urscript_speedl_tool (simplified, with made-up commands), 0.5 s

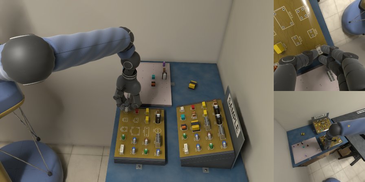R -40 881 873, -7 100 3, -85 -7 51, 2, tips 0 -14 176, 15 13 178, -15 9 177. Base. Camera 928, 0 67 74, 100 0 0

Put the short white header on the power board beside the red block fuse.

speedl(in_tool([-0.001, 0.000, 0.005, 0.02, -0.02, 0.01]), a=5)
rq_move(254)
set_thumb([0.000, 0.000, 0.000])
set_index([0.000, 0.000, 0.000])
set_middle([0.000, 0.000, 0.000])
set_base([0.000, 0.000, 0.000])
